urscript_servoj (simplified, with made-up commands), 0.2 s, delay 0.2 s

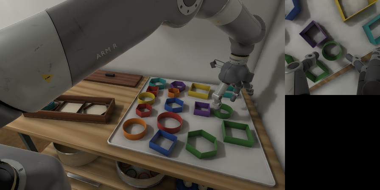R joints 41 62 4 51 -26 78 -15, 635 -475 70, 2 -2 -100, 71 -71 3, 85, tips 0 -55 176, 30 122 159, 0 53 178, -30 125 157. Torso joints 750. Base. Camera 15 -272 458, 82 21 -53, 24 -97 -2
servoj([0.7190, 1.0846, 0.0693, 0.8825, -0.4519, 1.3574, -0.2606])
rq_move(112)
set_thumb([0.000, -0.055, 0.176])
set_index([0.030, 0.122, 0.159])
set_middle([0.000, 0.053, 0.178])
set_ring([-0.030, 0.125, 0.157])
set_torso([0.750])
set_base([0.000, 0.000, 0.0000])

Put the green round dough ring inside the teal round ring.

servoj([0.7193, 1.0928, 0.0709, 0.9022, -0.4426, 1.3213, -0.2447])
rq_move(121)
set_thumb([0.000, -0.054, 0.176])
set_index([0.030, 0.124, 0.157])
set_middle([0.000, 0.052, 0.178])
set_ring([-0.030, 0.125, 0.156])
set_base([0.000, 0.000, -0.0001])
